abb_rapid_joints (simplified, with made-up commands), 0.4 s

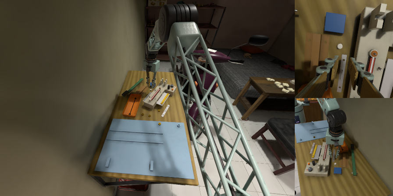R joints -15 57 67 0 57 40, 968 261 99, -3 0 -100, -42 -91 1, 28. Torso joints 145. Camera 63 217 760, 73 6 -68, 9 -100 0
MoveAbsJ [-15.5,57.1,67.5,0.2,56.9,40.1], v10, fine, tool0;
g_MoveTo 28.4;
Set_torso [144.6];

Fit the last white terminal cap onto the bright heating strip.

MoveAbsJ [-15.1,61.1,62.2,0.0,56.6,39.8], v150, fine, tool0;
